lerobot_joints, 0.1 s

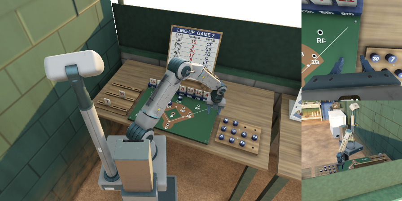R joints 41 44 -18 95 19 44 -55, 380 -444 871, 0 0 -100, -23 -97 0, 52. Torso joints 525. Base. Camera -600 -130 1990, 70 7 -71, 4 -100 -5
{"j1.pos": 41.3, "j2.pos": 44.1, "j3.pos": -18.3, "j4.pos": 95.3, "j5.pos": 18.5, "j6.pos": 43.6, "j7.pos": -54.8, "grip.pos": 47, "t1.pos": 525.0, "forward.pos": 0.0, "left.pos": 0.0, "turn_left.pos": 0.0}

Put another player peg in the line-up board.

{"j1.pos": 47.0, "j2.pos": 47.4, "j3.pos": -18.0, "j4.pos": 88.6, "j5.pos": 18.1, "j6.pos": 46.7, "j7.pos": -58.4, "grip.pos": 47, "t1.pos": 525.1, "forward.pos": 0.0, "left.pos": 0.0, "turn_left.pos": 0.0}
